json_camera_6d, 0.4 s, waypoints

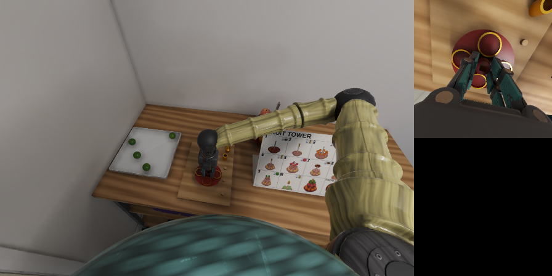R 6 158 836, 0 64 76, 99 13 -11, 27. Base. Head -13 50. Camera 817, 0 -65 -76
{"arm": {"position": [0.006, 0.158, 0.836], "rotation": [0.170, -0.754, 0.635, 0.985, 0.128, -0.111], "gripper": 0.027}, "base": [0.000, 0.000, 0.000], "head": [-0.220, 0.867]}

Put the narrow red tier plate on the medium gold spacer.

{"arm": {"position": [0.076, 0.025, 0.802], "rotation": [0.169, -0.751, 0.638, 0.986, 0.126, -0.113], "gripper": 0.000}, "base": [0.000, 0.000, 0.000], "head": [-0.219, 0.867]}
